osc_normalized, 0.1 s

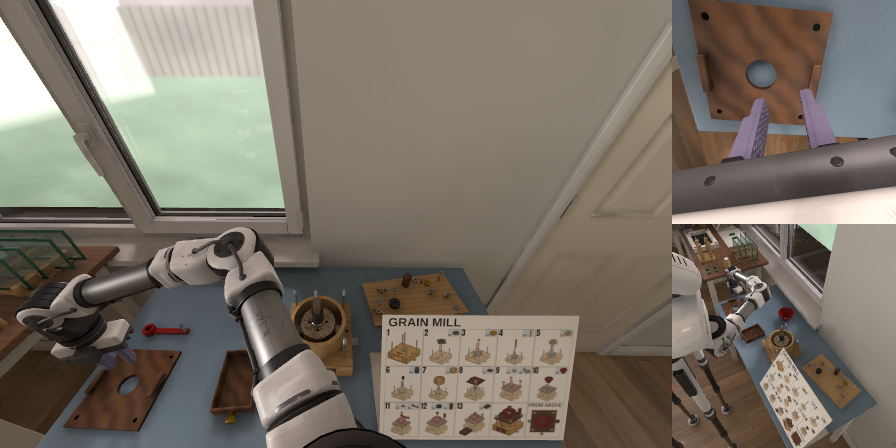R 410 570 125, 0 0 -100, 45 -89 0, 32. Base. Camera 256 16 722, 79 15 -60, 18 -98 0

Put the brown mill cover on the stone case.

[-0.038, 0.129, -0.051, 0.011, -0.010, -0.095, 0.41, 0.000, 0.000, 0.000]
